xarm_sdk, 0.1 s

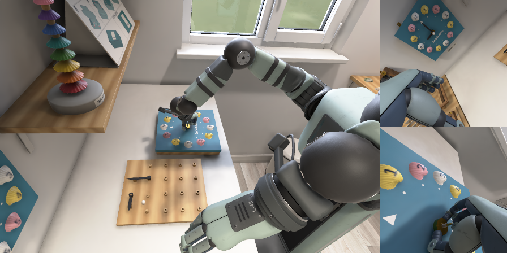R 450 -374 34, 0 4 -100, -68 -73 -4, 10, tips 14 23 91, 14 55 92, 5 38 53, -8 36 47. L 527 194 334, 0 0 -100, -100 0 0, 81, tips 13 10 103, 18 -89 104, 3 -89 105, -11 -90 102. Base. Camera 615 303 672, -19 -72 -67, -98 19 7
right.set_servo_cartesian([450.4, -374.4, 33.7, -178.0, 1.6, -42.7])
right.set_gripper_position(109)
right.move_thumb(14.4, 23.2, 90.9)
right.move_index(14.5, 54.5, 91.6)
right.move_middle(5.4, 37.5, 53.0)
right.move_ring(-8.2, 36.1, 46.9)
left.set_servo_cartesian([527.2, 194.1, 334.3, 179.9, 0.0, -90.0])
left.set_gripper_position(850)
left.move_thumb(12.6, 10.3, 103.3)
left.move_index(17.7, -89.0, 104.3)
left.move_middle(3.4, -89.5, 105.3)
left.move_ring(-10.6, -90.1, 102.1)
base.move(0.0, 0.0, 0.0)

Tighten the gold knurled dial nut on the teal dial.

right.set_servo_cartesian([451.1, -373.4, 33.5, -178.6, 2.7, -68.6])
right.set_gripper_position(0)
right.move_thumb(14.9, 32.5, 86.8)
right.move_index(15.9, 44.9, 87.0)
right.move_middle(5.4, 37.1, 53.6)
right.move_ring(-8.2, 35.6, 47.2)
left.set_servo_cartesian([527.2, 194.2, 334.2, 179.9, 0.0, -90.0])
base.move(0.0, 0.1, 0.0)
